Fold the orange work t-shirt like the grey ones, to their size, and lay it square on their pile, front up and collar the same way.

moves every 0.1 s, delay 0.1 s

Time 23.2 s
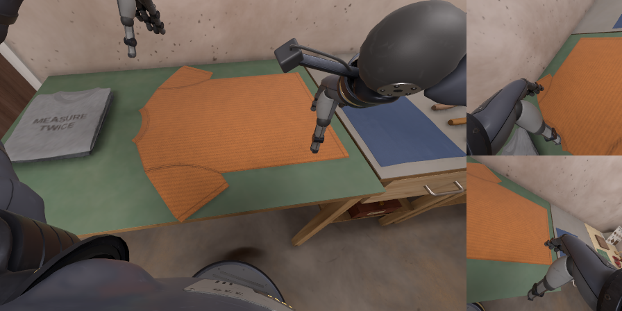C554 R544568319500600500529500596096t515488623i521606624m504606625r487607622l472604602e614528274 L453547365500600500471500404096t515512623i521394624m504394625r487393622l472396602e389544309 E516554

hold
E510498
E535493
E565486
E586482
E585482
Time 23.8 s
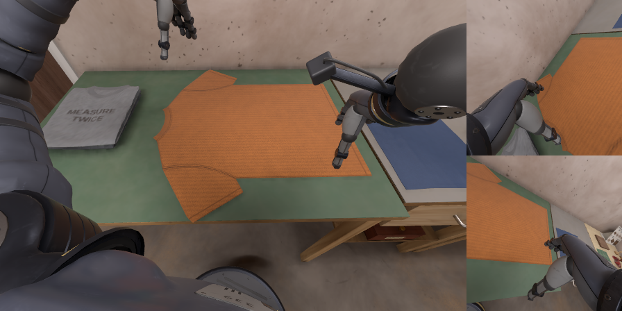C552 R558569309500600500545500589096t515488623i521606624m504606625r487607622l472604602e620528253 L477548371500600500455500410096t515512623i521394624m504394625r487393622l472396602e404545327 E526552

E562487
hold
hold
hold
hold
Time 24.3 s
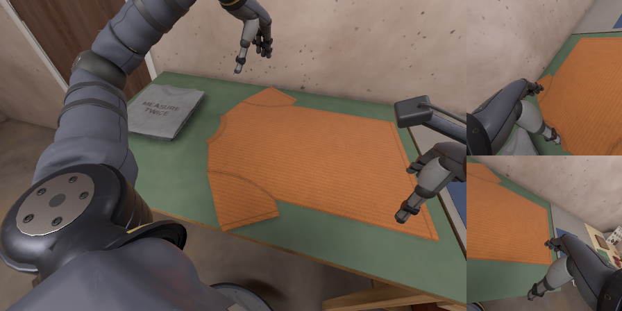C549 R577570291500600500567500575096t515488623i521606624m504606625r487607622l472604602e622530220 L514549371500600500434500425096t515512623i521394624m504394625r487393622l472396602e432546348 E541549

hold
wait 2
B500500507
B500500522
L498500500 B500500541
B500500554
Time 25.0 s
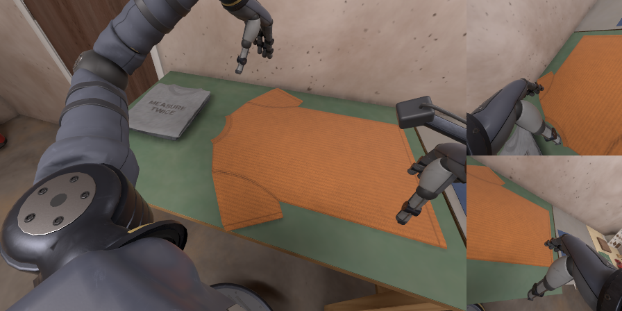C548 R577570291500600500567500574096t515488623i521606624m504606625r487607622l472604602e621530218 L515549371499600500433500425096t515512623i521394624m504394625r487393622l472396602e434546349 E541549

R497499502 B500500559
B500500555
B500500543
B500500526
R502501498 L502499499
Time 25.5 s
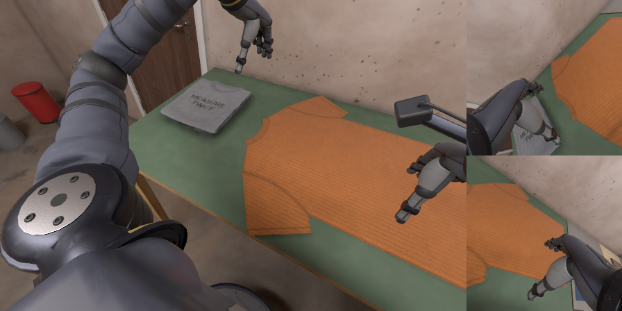C549 R577570291500600500567500574096t515488623i521606624m504606625r487607622l472604602e622529219 L515549371500600500433500425096t515512623i521394624m504394625r487393622l472396602e434546348 E541549

R502501498 L503500499
hold
hold
hold
hold
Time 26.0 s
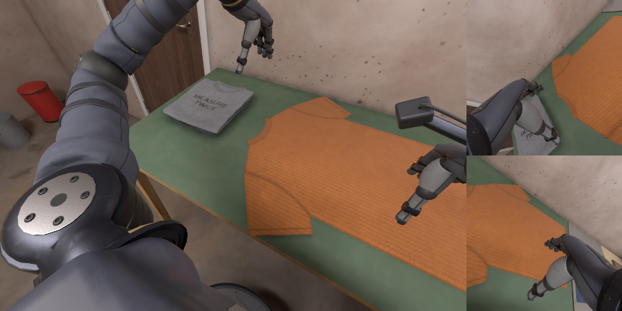C548 R577570291500600500567500574096t515488623i521606624m504606625r487607622l472604602e622530220 L515549371500600500433500425096t515512623i521394624m504394625r487393622l472396602e433546348 E541549

hold
hold
R500501500e501497500 Le497496499
Re501495501 L500501500e495494498
Re502495501 Le494493498
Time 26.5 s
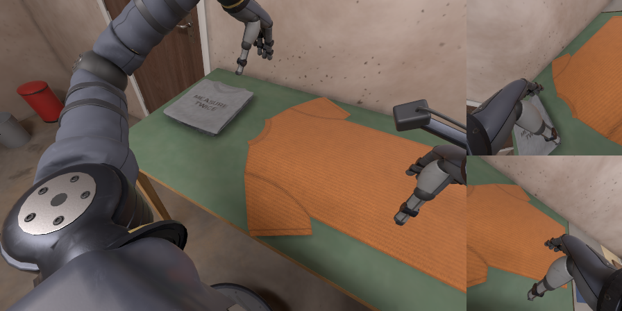C549 R577572291500600500567500575096t515488623i521606624m504606625r487607622l472604602e622531220 L515550371500600500433500425096t515512623i521394624m504394625r487393622l472396602e432547348 E541549

Re502495501 Le494492498
Re502494501 Le493491497
Re501493501 Le493490497
Re501492501 Le493488497
Re502492501 Le492487497
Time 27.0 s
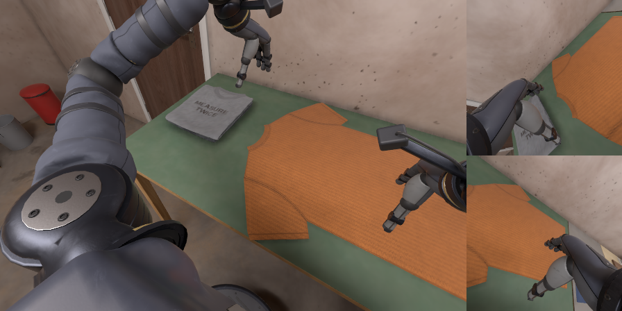C549 R577579291500600500567500574096t515488623i521606624m504606625r487607622l472604602e623535220 L515558371500600500433500425096t515512623i521394624m504394625r487393622l472396602e429550346 E541549

Re502491501 Le492485496
Re501492502 Le493486496
Re501491501 Le493486496
Re501492501 Le494486497
Re501493501 Le494487497
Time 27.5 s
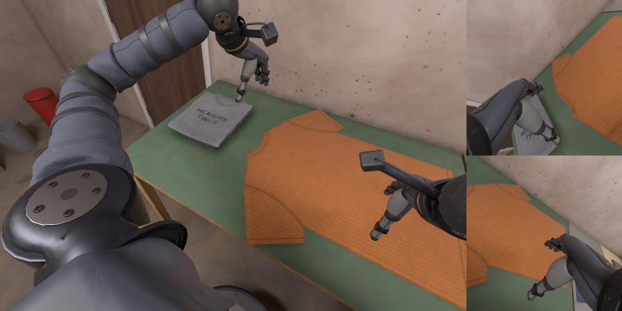C548 R577590291500600500567500574096t515488623i521606624m504606625r487607622l472604602e623540221 L515569371500600500433500425096t515512623i521394624m504394625r487393622l472396602e425553345 E541549

Re501493501 Le495487497
Re501493501 Le495486497
Re501492501 Le495485497
Re500491501 Le494483496
Re500490501 Le494482496
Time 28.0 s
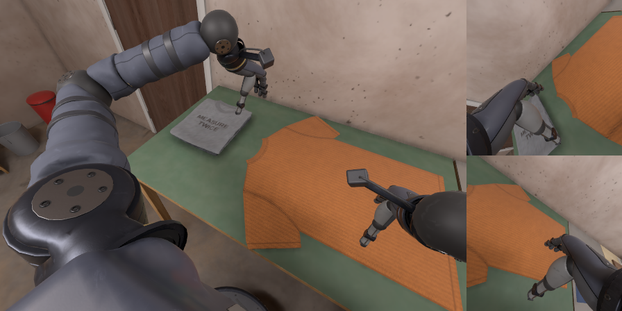C549 R577600291500600500567500574096t515488623i521606624m504606625r487607622l472604602e624547222 L515579371500600500433500425096t515512623i521394624m504394625r487393622l472396602e422555343 E541549

Re500490501 Le495482497
Re500492501 Le496484497
Re500494500 L500499500e497488498
R500499500 Le499491499
Re500496500 Le498494499
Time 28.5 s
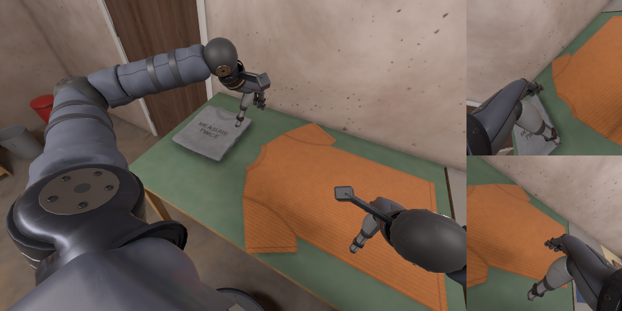C548 R577611291500600500567500575096t515488623i521606624m504606625r487607622l472604602e624553222 L515590371500600500433500425096t515512623i521394624m504394625r487393622l472396602e420557342 E541549

hold
L500499500
hold
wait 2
E499500
E484505
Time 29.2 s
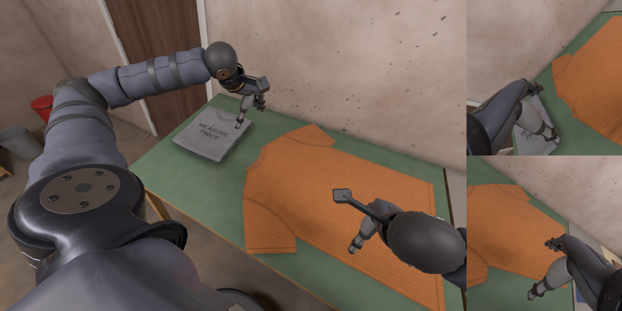C549 R577612291500600500567500574096t515488623i521606624m504606625r487607622l472604602e624553223 L515591371500600500433500425096t515512623i521394624m504394625r487393622l472396602e420557341 E541549

E456513
E422522
E395529
E382532
E388531
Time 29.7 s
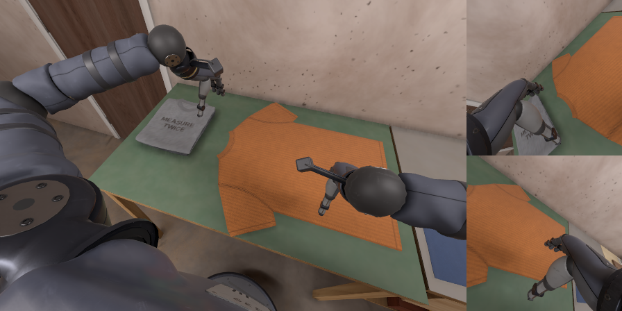C553 R557610310500600500544500590096t515488623i521606624m504606625r487607622l472604602e621551257 L476589371500600500456500410096t515512623i521394624m504394625r487393622l472396602e392555316 E526553

E412524
E447515
hold
hold
hold
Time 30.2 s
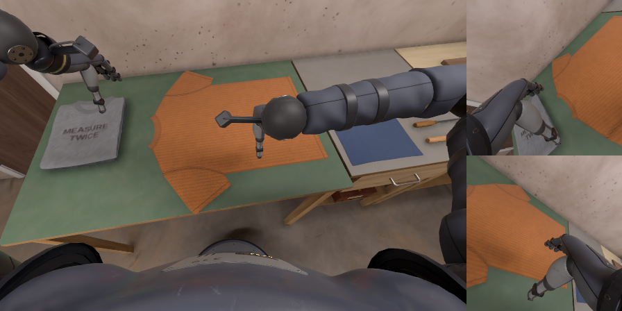C560 R518608329500600500502500600096t515488623i521606624m504606625r487607622l472604602e598549308 L419587349500600500498500400096t515512623i521394624m504394625r487393622l472396602e366553265 E500560

hold
hold
hold
R507500501t500505501i500496501m500495500r500495500l500497502 L505503496t500495501i500504501m500505500r500505500l500503502
R513501503500499500500t500512501i500488501m500488500r500488500l500491505 L510506492t500489501i500512501m500512500r500512500l500509505
R518503504t500512501i500487501m500488500r500488500 L514509489500499500500t500488501i500513501m500512500r500512500
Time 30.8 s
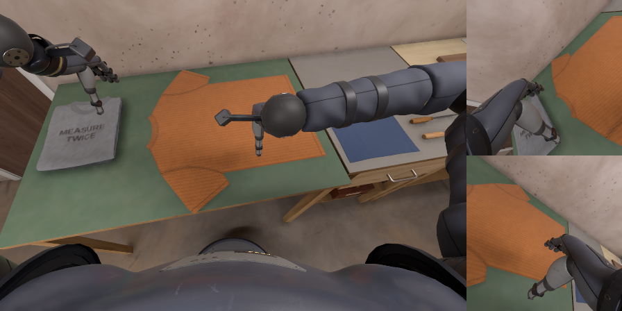C560 R519608329500600500501500600096t515491624i521603625m504603625r488603622l472603603e599549308 L420588347500600500499500400096t515509624i521397625m504397625r488397622l472397603e366553263 E500560

R521504504500499500500t500512500i500489500m500488500r500488500l501491504 L516510488t500487500i500511500m500512500r500512500l501509504e500498500
R523505505500499500500t500512500i500489500m500488500r500488500l501490503 L519513487500499500500t500488500i500511500m500512500r500512500l501510503e500500501
R525506506500498500500t500512500i500489500m500488500r500488500l500490502 L520515485500498500500t500488500i500511500m500512500r500512500l500510502
R527508507t500511500i500489500m500488500r500489500l500488501 L521518483500498500500t500489500i500511500m500512500r500512500l500512501
R529509508500499500500t500504500i500499500m500499500r500495500l500495500 L522518483500498500500t500495500i500501500m500501500r500505500l500505500
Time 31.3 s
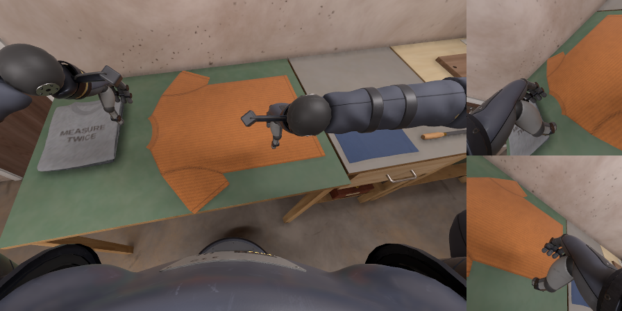C560 R532612332500600500498500600056t515511624i521582626m504583625r488583622l472585609e610550300 L429596340500600500502500400057t515489624i521418626m504417625r488417622l473415609e366555264 E500560

R531511508500498500500t501514498i500494499m500497499r500496500l500496500e525499475 L523520482t501486498i500505499m500502499r500504500l500504500
R531512508500498500500t500499500i500499500m500499500 L523522481500498500500t500501500i500501500m500501500
R531512508500498500500t500509499i500492499m500494499 L523523480500498500500t500491499i500508499m500506499
R531514508500498500500t499496500i500499500m500498500 L523524479499498500500t499504500i500501500m500502500
R531516509501498500500t500498500 L523525479499498500500t500502500m500501500
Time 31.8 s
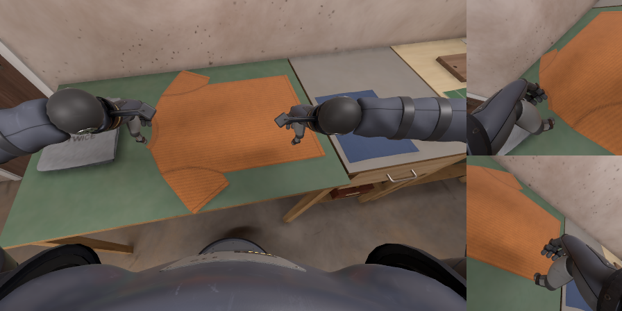C560 R548618337500600500494500600040t515521624i521575625m504577625r488577622l472580609e623550286 L441607330500600500505500400040t515479624i521425625m504423625r488423622l472420609e369561269 E500560

R530518509500498500500 L523526480500498500500
R530518508500498500500i500501500 L522527480500498500500
R529518508i500501500e509500484 L521528479500498500500e513522511
R527518508500498500500 L519528479500498500500
R526518508500498500500 L519528480500498500500
